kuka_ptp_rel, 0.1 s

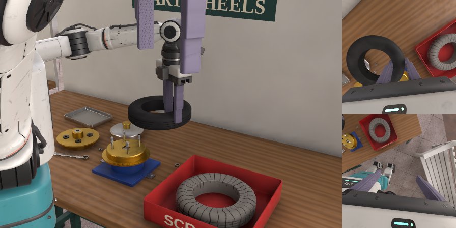R joints -2 138 47 93 148 -115 40, 281 -276 493, 0 0 -100, 0 -100 0, 128. L joints 88 36 -77 79 86 -100 47, 546 219 156, 1 -2 -100, 9 -100 2, 42. Torso joints 363. Base. Camera 53 -747 620, 41 82 -39, 90 -44 1

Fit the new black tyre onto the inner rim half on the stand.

R: PTP_REL {A1 -0.01, A2 0.11, A3 0.04, A4 -0.13, A5 0.05, A6 -0.06, A7 -0.01}
L: PTP_REL {A1 0.18, A2 1.07, A3 0.51, A4 5.42, A5 1.37, A6 -0.84, A7 9.86}
L: GRIP(31.7)
